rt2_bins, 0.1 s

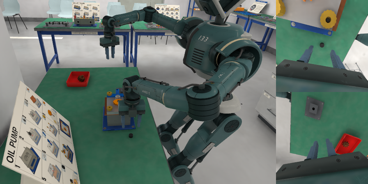R 514 -312 204, 0 0 -100, 88 47 0, 27. L 445 183 72, 0 -1 -100, -100 3 0, 58. Base. Camera 544 818 638, -16 -84 -52, -99 16 4

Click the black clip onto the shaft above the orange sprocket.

0 128 128 128 128 128 128 193 128 129 122 128 128 128 120 128 128 128
